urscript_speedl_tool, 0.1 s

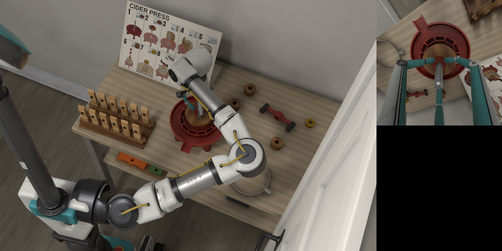R 31 1432 899, 2 100 -2, -14 2 99, 30, tips 0 -20 199, 18 11 199, -20 12 199. Base. Camera 1595, 0 87 50, 100 1 0

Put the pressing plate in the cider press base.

speedl(in_tool([0.000, 0.003, 0.110, 0.00, 0.00, 0.00]), a=5)
rq_move(232)
set_thumb([0.000, 0.000, 0.000])
set_index([0.000, 0.000, 0.000])
set_middle([0.000, 0.000, 0.000])
set_base([0.000, 0.000, 0.00])
